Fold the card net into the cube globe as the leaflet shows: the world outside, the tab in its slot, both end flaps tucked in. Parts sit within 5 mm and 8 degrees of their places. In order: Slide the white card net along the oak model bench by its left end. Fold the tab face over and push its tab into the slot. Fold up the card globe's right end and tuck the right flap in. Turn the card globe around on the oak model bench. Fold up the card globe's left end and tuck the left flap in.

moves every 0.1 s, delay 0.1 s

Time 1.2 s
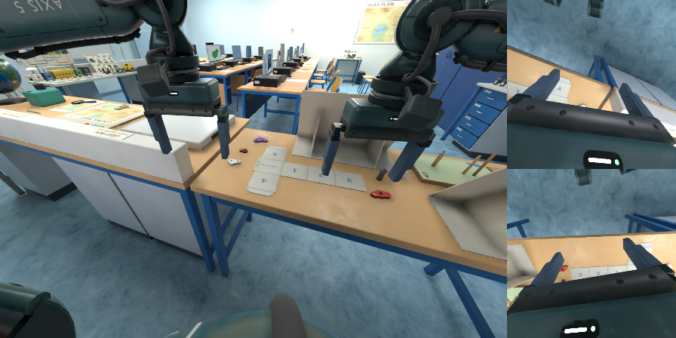C537 R550548315500600500401499515110e611504272 L472541325500600501401500515110e404499297

hold
R500498500 L500498500
R500492500e500492500 L500492500e500492500
R500484500e500484500 L500484500e500484500
R500477500e500478500 L500477500e500478500
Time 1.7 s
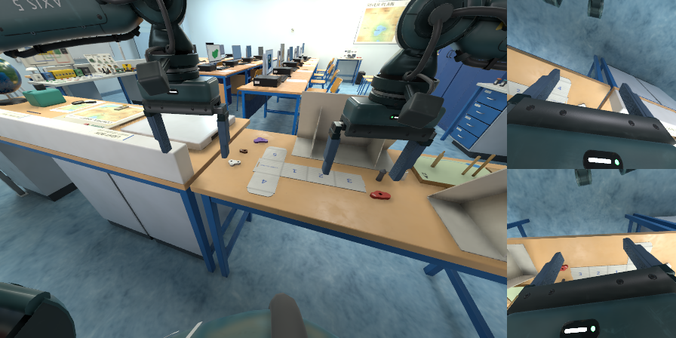C537 R550547315500600500401499515110e611505272 L472541325500600501401500515110e404500296

R500474500e499477500 L500474500e501477500
R500474500e499476500 L500474500e501477500
R500477500e500477500 L500477500e500478500
R500478500e500478500 L500478500e500478500
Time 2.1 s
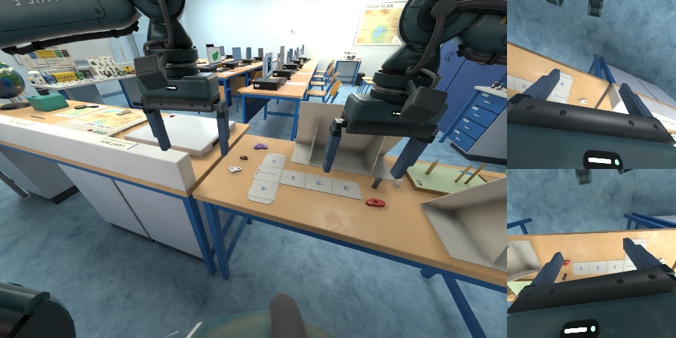C537 R550546315500600500401500515110e611505272 L472539325500600501401500515110e404500296

R500479500e500479500 L500479500e500478500
R500479500e500479500 L500479500e500478500
R500479500e500479500 L500479500e500478500
R500479500e500479500 L500479500e500479500
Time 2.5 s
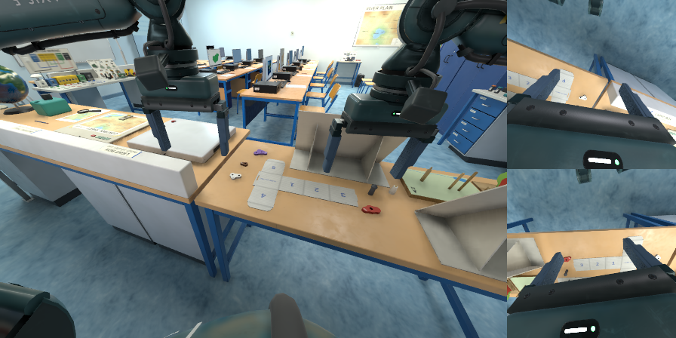C537 R550546315500600500401500515110e611505272 L472540325500600501401500515110e404500296

R500482500e500480500 L500482500e500480500
R500487500e501482500 L500488500e499483501
hold
L500499500
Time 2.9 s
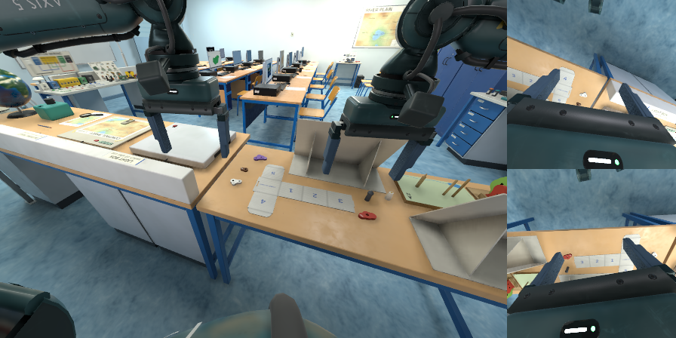C537 R550547315500600500401499515110e611505272 L472541325500600501401500515110e404500296

hold
hold
hold
B500500499
B501503493
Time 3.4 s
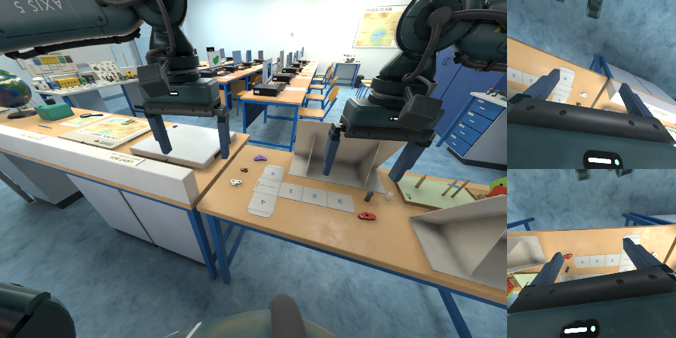C537 R550548315500600500401499515110e611504272 L472541325500600501401500515110e404499297

B502507482
B503512468
B505516456
B507520445
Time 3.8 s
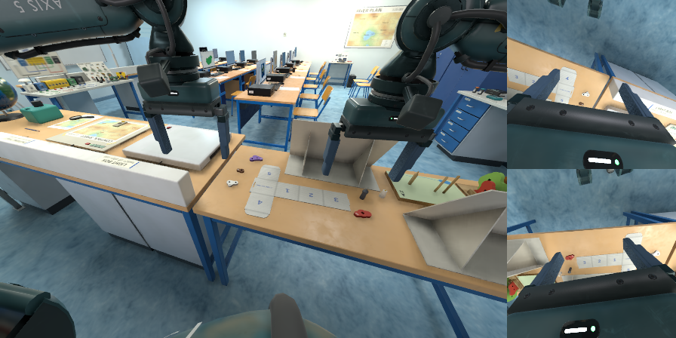C537 R550548315500600500401500515110e611504272 L472541325500600501401500515110e404499297

B508523436
B509526428
B509528423
B510529421
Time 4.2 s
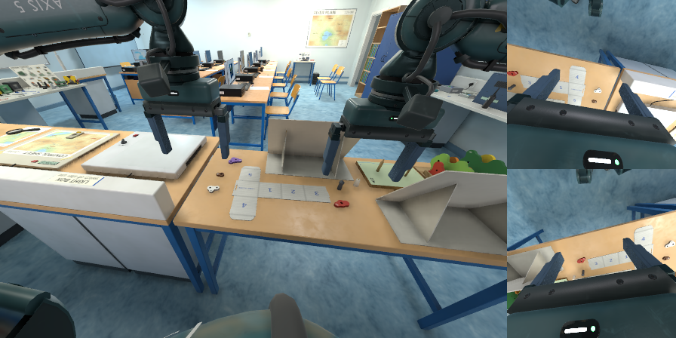C537 R550548315500600501401499515110e611504272 L472541325500600501401500515110e404499297

B510529419
B510528421
B510527424
B509526429
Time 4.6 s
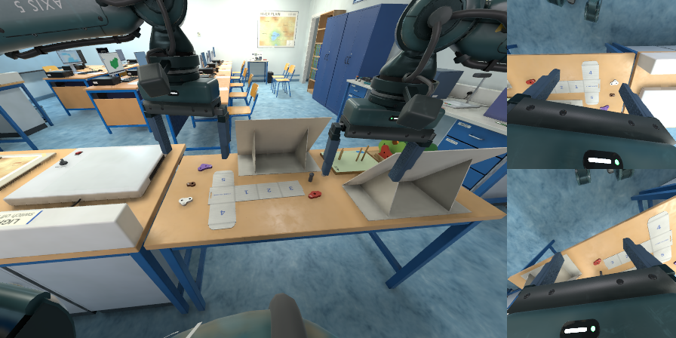C537 R550548315500600500401499515110e611504272 L472541325500600501401500515110e404499297

B508523436
B506519446
B505515457
B504511469
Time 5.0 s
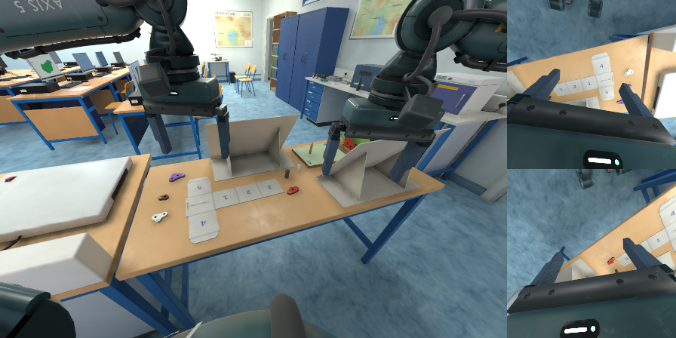C537 R550548315500600500401499515110e611504272 L472541325500600501401500515110e404499297

B502507482
hold
hold
hold
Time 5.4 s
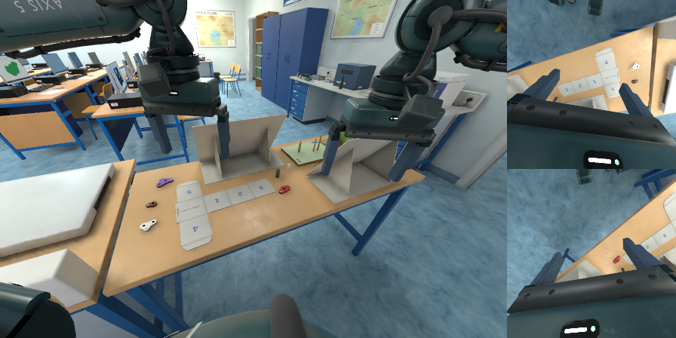C537 R550548315500600500401499515110e611504272 L472541325500600501401500515110e404499296

hold
hold
hold
R499505503501506504460 L496505505502497501500
R497510506503513508460 L491512511505492501500
